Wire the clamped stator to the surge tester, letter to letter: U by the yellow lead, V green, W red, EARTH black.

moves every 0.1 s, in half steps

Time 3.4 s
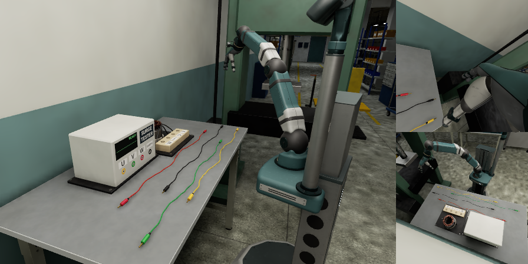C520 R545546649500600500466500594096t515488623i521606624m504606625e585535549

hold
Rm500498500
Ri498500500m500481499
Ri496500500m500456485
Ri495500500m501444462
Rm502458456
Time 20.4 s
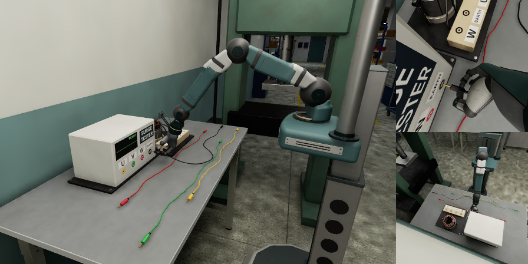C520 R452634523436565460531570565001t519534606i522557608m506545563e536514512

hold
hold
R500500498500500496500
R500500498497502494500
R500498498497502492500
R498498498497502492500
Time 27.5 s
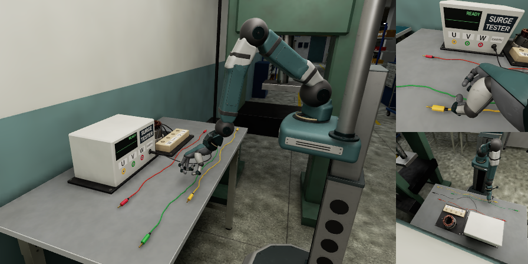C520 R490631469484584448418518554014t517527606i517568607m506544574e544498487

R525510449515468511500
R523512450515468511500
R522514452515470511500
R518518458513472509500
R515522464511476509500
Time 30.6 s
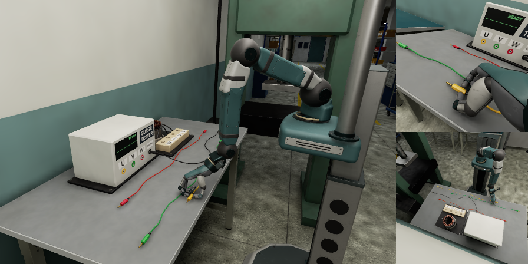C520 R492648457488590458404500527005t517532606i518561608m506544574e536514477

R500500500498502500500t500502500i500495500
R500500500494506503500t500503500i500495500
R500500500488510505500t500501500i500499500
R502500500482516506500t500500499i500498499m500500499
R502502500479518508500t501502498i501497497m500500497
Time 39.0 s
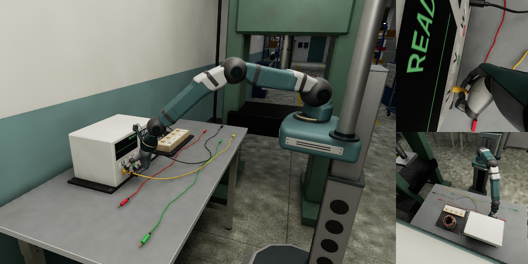C520 R427633476426553459532582548001t515535606i519557608m506545562e529530488

Rt500497500i499503500
R496500498t500495500i499505500
R498500498t501491501i499510499m500499505
Rt502491502m500499506
R502498496500498500500t502497501i499505500m500501507
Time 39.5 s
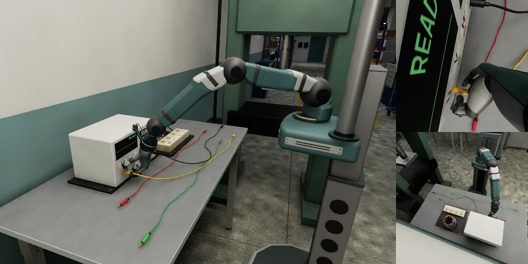C520 R426633476426553459532582548015t515525607i517567607m506544567e529530488

Ri500501500m500500506
R502494504500500500500t501502499m500500505
R507486515500502500500m500499505
R518472524
R533460529502498502500
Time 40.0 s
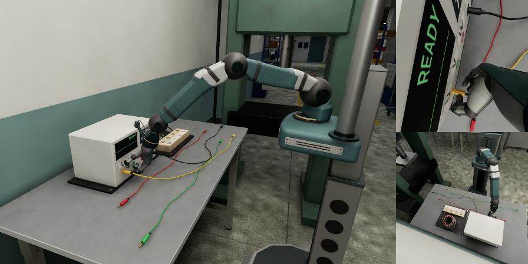C520 R429629478426553459532582548014t517527606i517567608m506543574e530526489

R538456515507488505500
R535464491509478507500t501499500i500501500
R527474471513470507500
R518482460513466507500t500499500
R514488456513464509500
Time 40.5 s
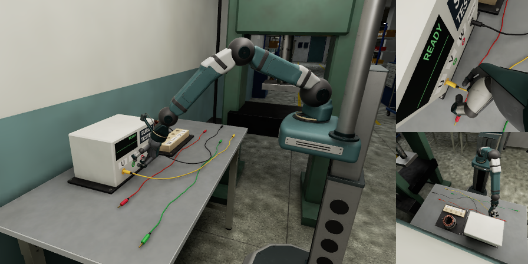C520 R436622475432553450517579559015t517526606i517568608m506543574e534514488

R512492455513466509500
R512496453513466509500
R509500451515466509500
R511506451515466511500
R513510451515466511500
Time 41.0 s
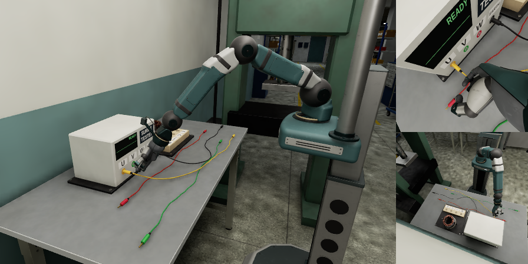C520 R440622461446555436488570571015t517526606i517568608m506543574e536512484

R513514451515466511500
R513516451515466509500
R515518448515466511500
R515520448515466511500
R517522448515468511500
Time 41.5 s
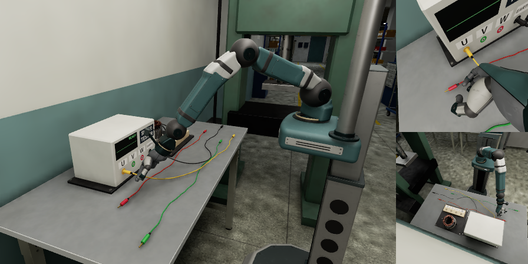C520 R444627448461560430460558571015t517526606i517568608m506543574e536514479

R517522448515468511500
R519520448515468513500
R519520448515468513500
R521518448515468513500
R521516446515468513500
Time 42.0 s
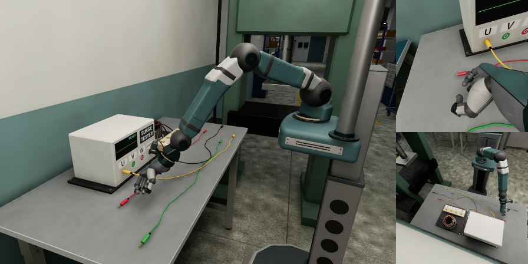C520 R449632435475566429435543563015t517526606i517568608m506543574e536518473

R521514448515468513500
R523512446515468513500
R525508445515468513500
R525504445515468513500
R525502445515468515500
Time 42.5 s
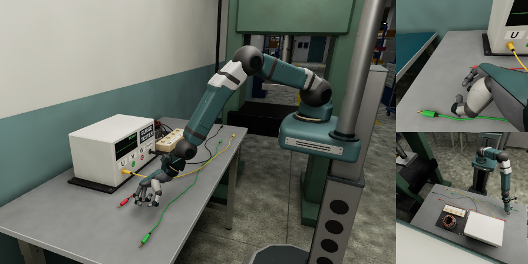C520 R456635422487574434415526546015t517526606i517568608m506543574e537520466

R525500445515468515500
R527500443515468515500
R527500443515468515500
R527502445515470515500
R523504450513472515500
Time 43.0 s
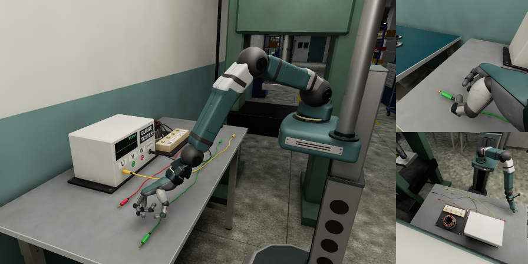C520 R462635409494581442403509523015t517526606i517568608m506543574e540521460

R520508454511476513500
R514512460509480511500
R507516469509484507500
R500522480507490505500
R499520490
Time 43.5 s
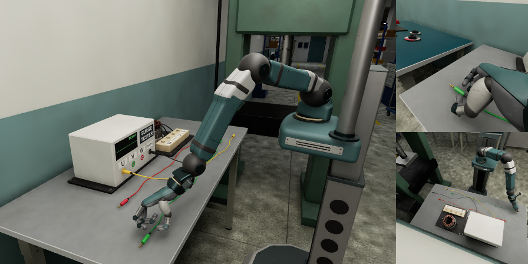C520 R464640401496585448400501509015t517526606i517568608m506543574e541525455

R500510496500498502500
hold
hold
hold
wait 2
R494504503498502500500
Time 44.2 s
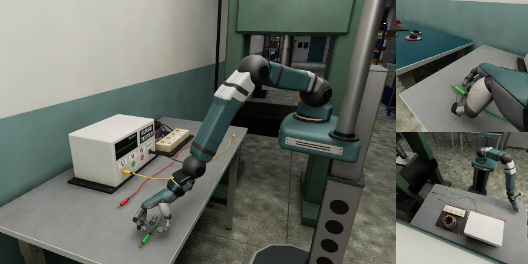C520 R464640401496585448400500509015t517526606i517568608m506543574e540526455

R488510503496504500500
R482518502496506500500
R482522502496506500500
R486526503496504500500
R492524503t500504500i500495500
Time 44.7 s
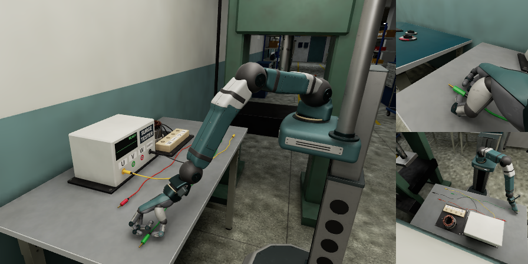C520 R460646401493583445401500513015t517526606i517568608m506543574e539532455

R496518502
R498512502t501504500
Ri501495500
Ri501495500
Rt500502500
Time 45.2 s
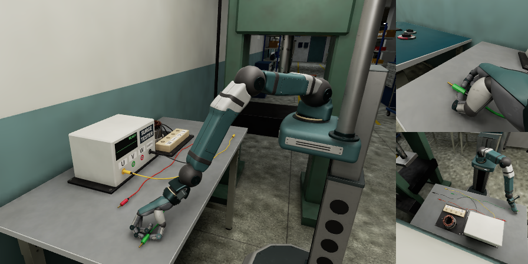C520 R460648401493583445401500513006t518531606i518561608m506543574e538535455

Rt500503500i500495500
Rt500503500i500495500
R500502500498502500500t499504500i500495500
R502502500490506501500t500500499i500499499
R502502500482512502500t500502498i500498498m500500497
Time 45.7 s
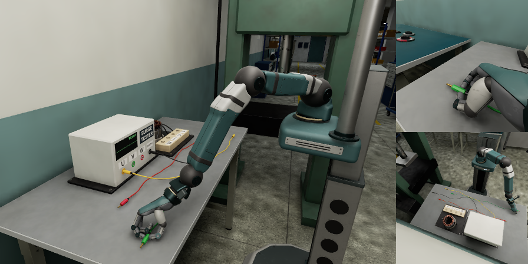C520 R460648401491581442401500516003t517532606i518558608m506543574e538535455

R502502500478514504500
R502502500476514504500t501504499i501496499m500500497
R502500500484508503500m500500497
Rt500503499i501496498m500500497
Rm500500497
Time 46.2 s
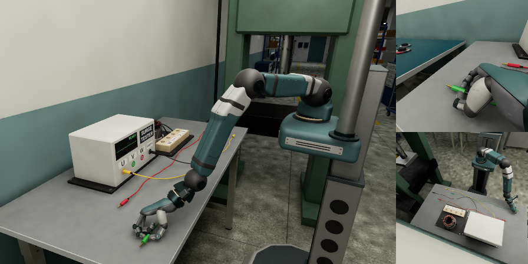C520 R460647401484572433403500523002t518534606i519557608m506544569e538537455

Rt500501499i500497498m500500497
R500498500m500500497
R498486500t500503499i501495498
R498470502m500501497
R499450506498502498500t500504499i501494497
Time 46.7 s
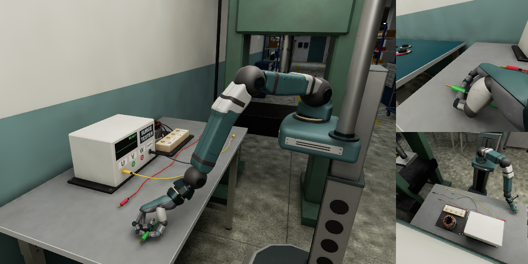C520 R460645401484572433403500523002t518534606i519557608m506544565e538535455

R499438514496506496500m500501498
R497442534491514489500
R495454553486522483500
R492470565484528481500
R490480569484530481500
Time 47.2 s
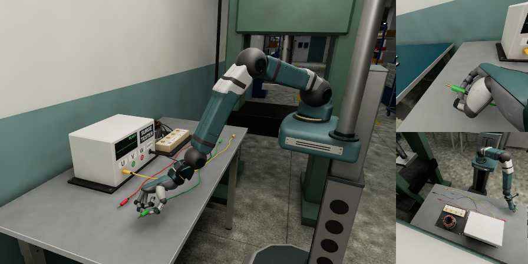C520 R458632412480567429409514539002t517534606i518557608m506545563e539521460

R488486569484530481500
R486486570484530481500
R484486570482532482500
R482486570482532484500
R479486572484532483500
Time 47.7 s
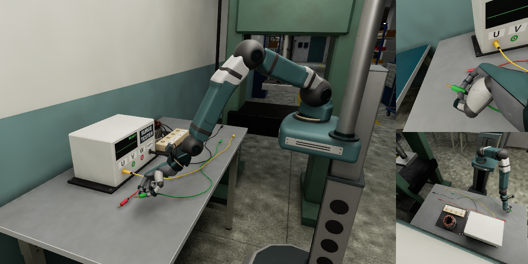C520 R454628429470560425426535558002t517534606i518557608m506545563e538515469

R479486572484532483500
R479484572484532483500
R481486572485532485500
R480486570485532485500
R482488570485532485500
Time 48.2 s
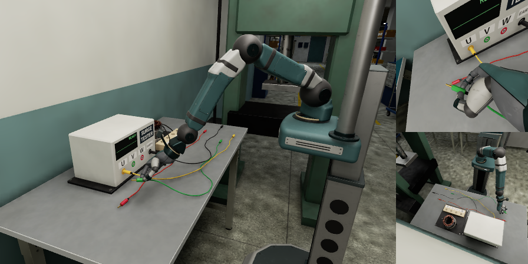C520 R449624445458555427448551568002t517534606i518557608m506545563e538511477

R484492570485534485500
R488498569483534488500
R490502567483534488500
R494506567485534487500
R500510566485534487500
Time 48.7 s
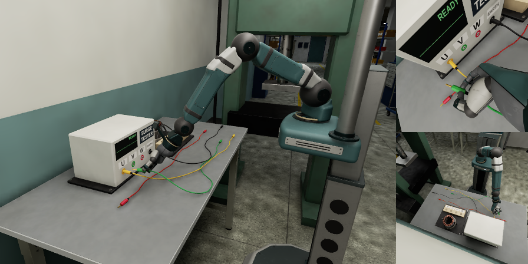C520 R446624462444550434476566571002t517534606i518557608m506545563e537510484

R502516566485534487500
R504522564485534487500
R504526562485534487500
R502526560487532489500
R497526557487530491500
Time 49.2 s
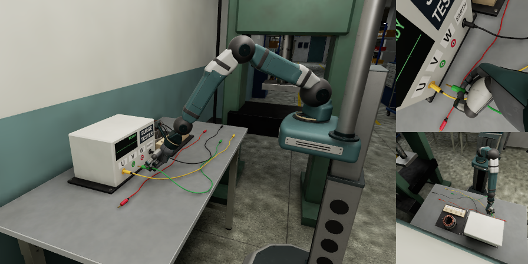C520 R446630480430549448507577563002t517534606i518557608m506545563e535512490

R489524551489526493500
R480520544491522493500
R475512532496514496500
R474506523498508498500
R485502511
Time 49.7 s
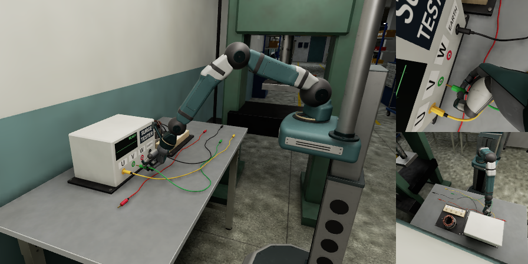C520 R441634488425549455518580557002t517534606i518557608m506545563e532518494

R494500505
hold
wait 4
R498498502500500502500
R494498505501500506500
R492498505501500506500
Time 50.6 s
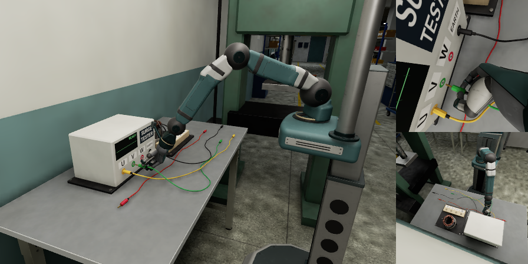C520 R439633489424548456517580557002t517534606i518557608m506545563e532518494

R494498505500500504500
R494498505
R494500505
R492500503
R490500503
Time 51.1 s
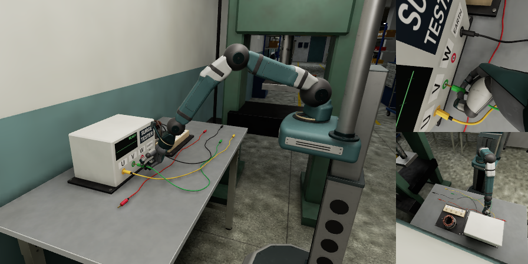C520 R438633490423547456516580558002t517534606i518557608m506545563e532519495

R488500505
R486500505
R490498505
Rt502505498m500500499
Rt502506498i501493496
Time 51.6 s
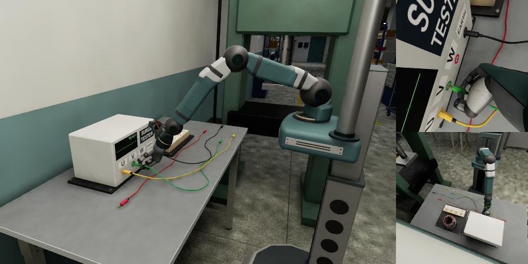C520 R436633491423547456516580558002t517534606i518557608m506545563e531520495

Rt502507497i502492495
Rt502509496i502489494
R494500501500500500500t503515493i504484490m500500501
R488498503500502498500t503518490i504482487
R482498504497504494500t503519490i504481487
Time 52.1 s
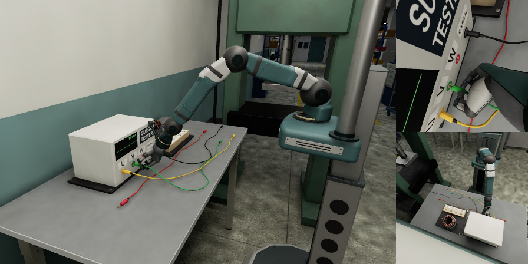C520 R435633491423547456517580558001t518535606i518557608m506545563e531521495

R480498506497506492500
R476496506497506492500m500500499
R472494507497506494500i504481486
R478496506
hold
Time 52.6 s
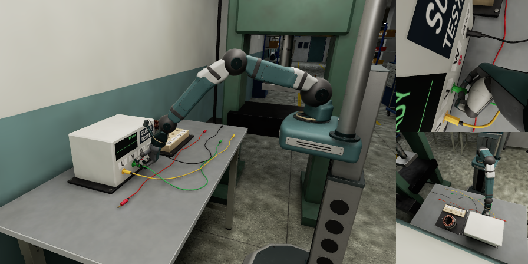C520 R432633492425551459524580555001t516535605i518557608m506545563e530524496

hold
R492496501t502510495i502490494
R498496500t501500500i500499500
R500496500t500498500i500502500
R500496498500498500500t500496500i499504500
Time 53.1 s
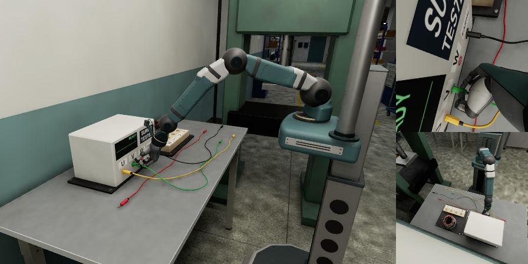C520 R433633493424551459524580555003t515534606i518559609m506545562e530523496

Rt500491501i499510499m500499503
R500500496t501491502m500499506
R500500496t502496501
Ri500501500m500500506
R502496504m500500506
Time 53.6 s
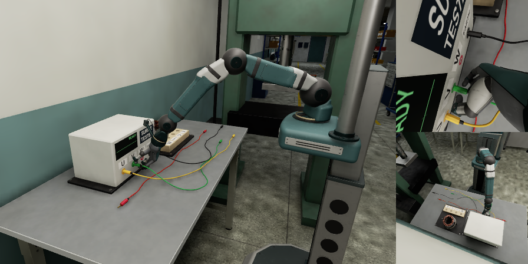C520 R432633492425551458524580555014t517526607i517568608m506544570e530523496

R509486515500502500500
R518472524m500500503
R531458529504498502500
R534454521508490503500m500500501
R528456501513478505500
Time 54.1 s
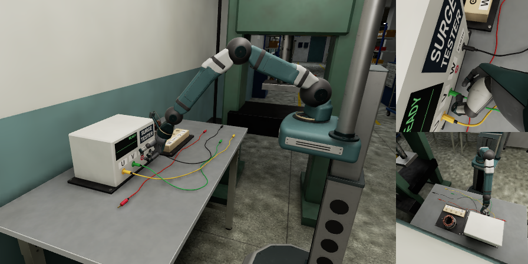C520 R439624497425551457520578559014t517527607i517567608m506544574e534514498

R516462480515470505500
R507470467516466504500
R501476464516466504500
R499482464518464504500
R496484462519464506500
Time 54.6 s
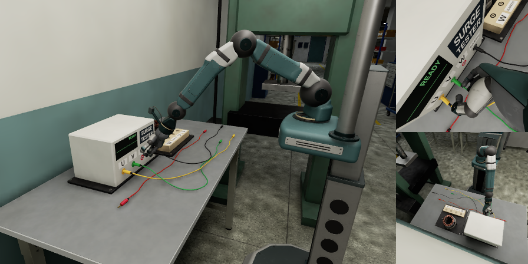C520 R440618490436555446500570572014t517527607i517567608m506544574e538507496

R496488460519466506500
R496490460517466506500
R496492460519466506500
R496496460519466506500
R496498460519466506500
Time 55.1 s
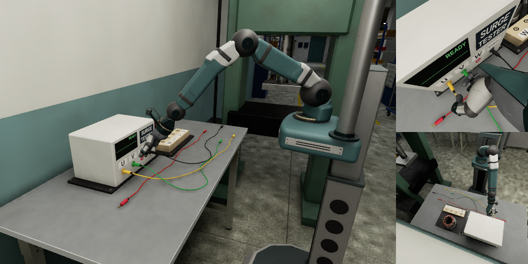C520 R440616479451561438473557578014t517527607i517567608m506544574e538507492

R496502458519466508500
R496504458519466508500
R496506460519468508500
R496506460519468508500
R496510458519466508500
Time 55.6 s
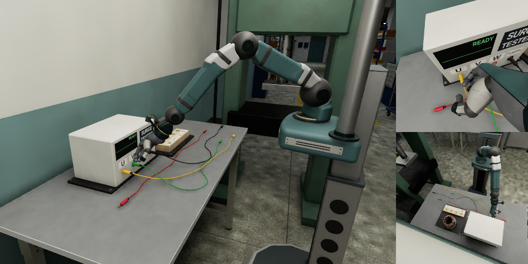C520 R439618468467570437444539573014t517527607i517567608m506544574e537509488

R496514458521466508500
R496516458519468508500
R496516458519468508500
R496520460519468508500
R496524460521468508500
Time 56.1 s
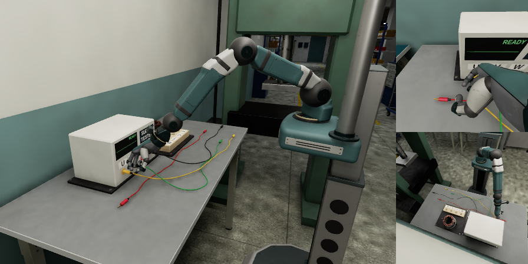C520 R439623458479579443422522559014t517527607i517567608m506544574e535513484

R496526458521468510500
R498530458521468510500
R496532460519470510500
R494536462519472510500
R493540467517474508500
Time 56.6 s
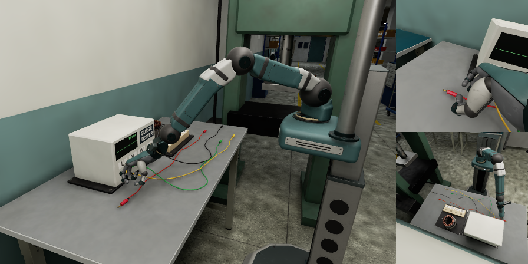C520 R438632449487587453408506538014t517527607i517567608m506544574e533521479

R491542471515478509500
R490540481511484507500
R491536491506490503500
R494526497
R496514498
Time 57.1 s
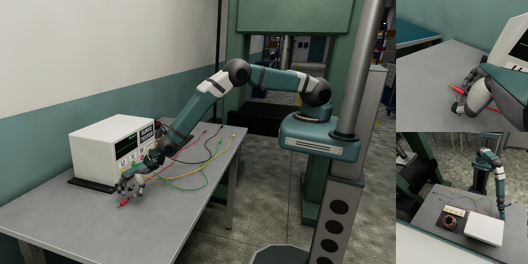C520 R436640445488590458404501529014t517527607i517567608m506544574e530531476

R498502500500500502500
hold
hold
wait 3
R494504503
R488510505500502500500
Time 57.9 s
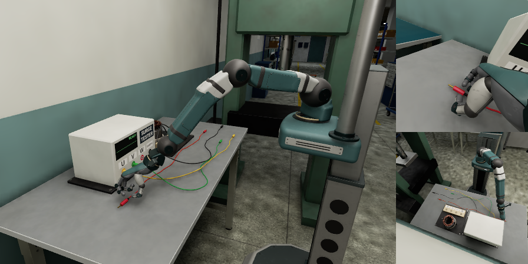C520 R436640445488590458404500528014t517527607i517567608m506544574e530532477

R485518507
R485522507500502500500
R488526505
R492524503t501505500i501495500
R498520502
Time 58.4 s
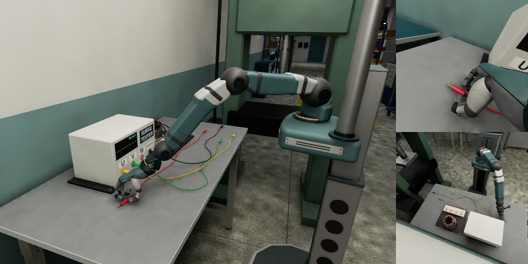C520 R432646446487590458404500530014t517527607i517567608m506544574e529539477

R500512502i500495500
Ri500495500
Ri500495500
Rt500502500i501495500
R500502500498502500500t500503500i501495500
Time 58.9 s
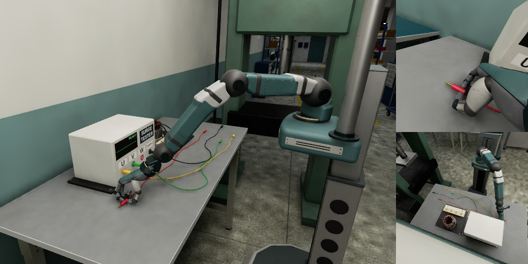C520 R432648447487590458404500530004t518532607i518558608m506544574e529540477

R500502500494506503500i500499500
R500500500488510503500t500501499i500498499
R502502500482516506500t500502498i500497498m500500497
R500502500479518508500
R502502502477518510500t500503498i501496498m500500497
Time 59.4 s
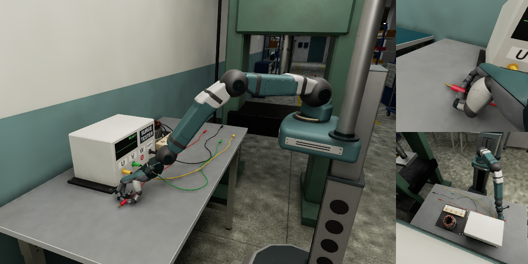C520 R432648446481585451407500538002t518533606i518557608m506544573e529540477

R502500500477518512500t500503499i501495498m500500497
R502500500479516512500t500501500i501497499m500500497
R500502500481512510500t500502500i500496499m500500497
R500502500489508507500t500501500i500497499m500500497
Rm500500499
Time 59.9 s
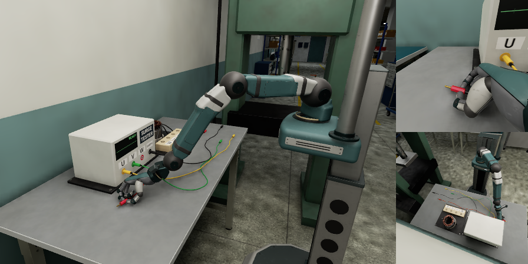C520 R431647446466572440413500550002t518534606i518557608m507544568e528542477

Rt500501499
hold
R500498500t500502499i501496498
R500488500t500504498i501495497m500500499
R500472500m500500497
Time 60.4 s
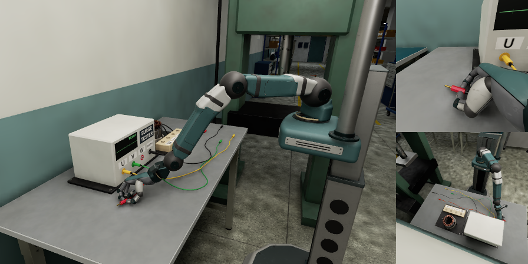C520 R431647446465572440413500550002t518534606i518557608m507544567e528542477

R502450502498502498500t501505498i501494497
R505436508496504496500m500500497
R512430521491510493500
R521432532485518487500
R528444542480522484500i501494497m500501499
